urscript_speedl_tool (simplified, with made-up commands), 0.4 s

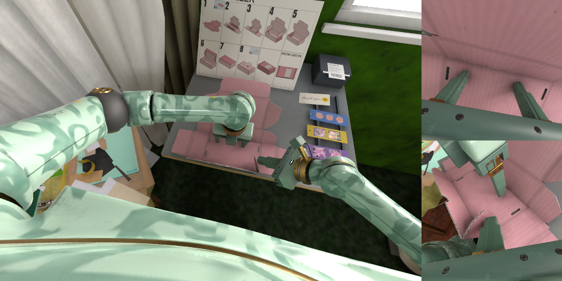R 161 535 228, -60 65 46, 60 -2 80, 0. L 69 558 310, 3 99 13, 98 0 -21, 80. Base. Camera 1374, 0 87 49, 100 0 0

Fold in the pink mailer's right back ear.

right: speedl(in_tool([-0.060, 0.200, -0.063, 0.00, 0.00, 0.00]), a=5)
right: rq_move(255)
left: speedl(in_tool([0.000, 0.000, 0.000, 0.00, 0.00, 0.00]), a=5)
left: rq_move(70)
set_base([0.000, 0.000, 0.000])
